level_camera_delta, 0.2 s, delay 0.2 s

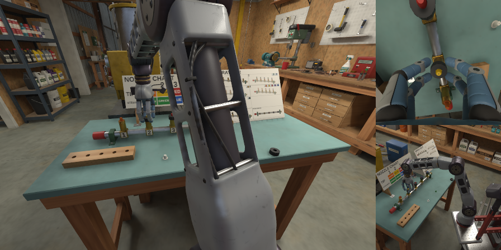R -178 268 588, 0 100 -1, 2 -1 -100, 27, tips 18 -21 147, 18 21 147, -18 22 147, -18 -22 147. Base. Head -47 27. Camera 366, 0 46 89, 100 0 0

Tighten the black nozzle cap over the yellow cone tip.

R500500500500475500499t500500500i500500500m500500500r500500500 B500500500
